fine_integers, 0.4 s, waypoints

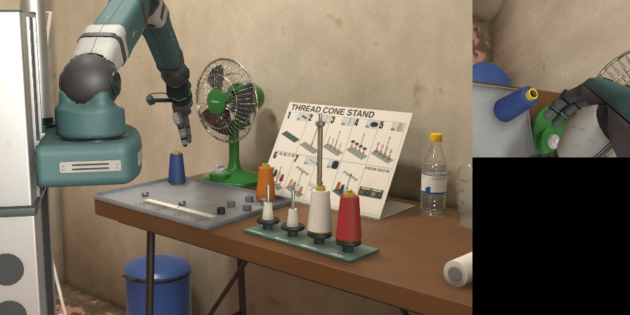R 308 663 897, 15 -3 -99, 17 99 -1, 50, tips 15 14 124, 24 79 125, 6 79 126. Base. Camera 114 -1384 1233, 17 97 -19, 99 -17 0
30753,66278,89722,2466,29804,-322,4975,1497,1435,12427,2370,7883,12534,607,7937,12569,0,0,0

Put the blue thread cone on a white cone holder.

28553,73962,88181,1115,29658,-131,5003,1502,1443,12428,2367,7887,12531,605,7942,12565,1,2,1
